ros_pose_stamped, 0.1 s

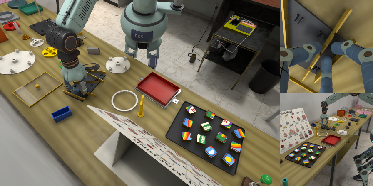R 577 -228 38, 0 1 -100, 98 -18 0, 17, tips 0 -17 147, 14 8 146, -14 8 146. Base. Camera 1027 61 609, -63 -3 -78, -10 99 4
pose: {position: {x: 0.5771, y: -0.2277, z: 0.0383}, orientation: {x: -0.770, y: -0.639, z: -0.004, w: 0.001}}
gripper: {position: 0.0169}
thumb: {thumb_x: 0.0000, thumb_y: -0.0165, thumb_z: 0.1466}
index: {index_x: 0.0141, index_y: 0.0084, index_z: 0.1462}
middle: {middle_x: -0.0141, middle_y: 0.0084, middle_z: 0.1462}
base: {forward: 0.0000, left: 0.0000, turn_left: 0.000}

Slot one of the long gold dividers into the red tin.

pose: {position: {x: 0.5771, y: -0.2278, z: 0.0303}, orientation: {x: -0.770, y: -0.639, z: 0.000, w: -0.001}}
gripper: {position: 0.0175}
thumb: {thumb_x: 0.0000, thumb_y: -0.0167, thumb_z: 0.1467}
index: {index_x: 0.0143, index_y: 0.0086, index_z: 0.1463}
middle: {middle_x: -0.0144, middle_y: 0.0086, middle_z: 0.1463}
